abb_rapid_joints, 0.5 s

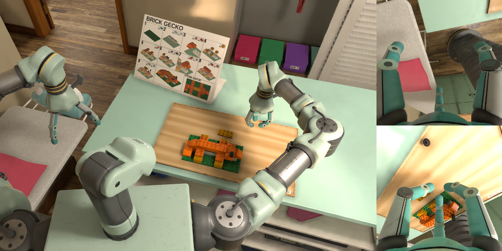R joints 94 58 -96 79 -121 107 -9, 531 -438 102, -1 1 -100, -100 6 1, 23, tips 0 -20 146, 17 10 146, -16 9 146. L joints 108 45 -89 109 -116 122 -67, 451 218 235, 0 0 -100, 0 -100 0, 142, tips 0 82 147, 71 -41 147, -71 -41 147. Torso joints 370. Base. Camera -210 -106 970, 65 -6 -76, -7 -100 2
T_ROB_R: MoveAbsJ [94.3,58.1,-95.8,79.4,-121.0,107.4,-9.4], vmax, fine, tool0;
T_ROB_R: g_MoveTo 22.9;
T_ROB_R: Set_thumb [0.0,-20.1,146.5];
T_ROB_R: Set_index [16.7,9.6,146.4];
T_ROB_R: Set_middle [-16.5,9.4,146.0];
T_ROB_L: MoveAbsJ [108.4,45.1,-89.3,109.0,-115.6,122.3,-67.0], vmax, fine, tool0;
T_ROB_L: g_MoveTo 142.1;
T_ROB_L: Set_thumb [0.0,82.0,146.6];
T_ROB_L: Set_index [71.1,-41.0,146.5];
T_ROB_L: Set_middle [-71.1,-41.0,146.5];
Set_torso [370.3];
Set_base [0.0,0.0,0.0];

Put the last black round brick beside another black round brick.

T_ROB_R: MoveAbsJ [88.9,45.8,-96.9,43.5,-116.7,101.3,-34.1], vmax, fine, tool0;
T_ROB_R: g_MoveTo 27.9;
T_ROB_R: Set_thumb [0.0,-22.3,146.7];
T_ROB_R: Set_index [19.2,11.3,146.8];
T_ROB_R: Set_middle [-19.1,10.7,146.4];
T_ROB_L: MoveAbsJ [108.4,45.2,-89.2,109.1,-115.5,122.3,-67.0], vmax, fine, tool0;
